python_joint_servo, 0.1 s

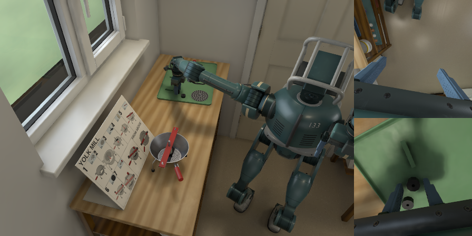R joints 135 57 81 81 60 65 -57, -24 -716 25, -1 -1 -100, -97 -24 1, 44. L joints 160 22 -129 75 -30 106 -141, 386 157 401, 0 0 -100, 0 100 0, 110. Torso joints 260. Base. Camera 1069 30 1054, -60 -41 -69, -57 82 0
right.servo_j([2.356, 0.990, 1.413, 1.414, 1.044, 1.137, -0.994])
right.gripper.move(0.044)
left.servo_j([2.799, 0.378, -2.245, 1.316, -0.524, 1.854, -2.454])
left.gripper.move(0.110)
torso.move(0.260)
base.move(0.000, 0.000, 0.000)

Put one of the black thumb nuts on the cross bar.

right.servo_j([2.353, 0.997, 1.425, 1.413, 1.045, 1.125, -0.994])
right.gripper.move(0.004)
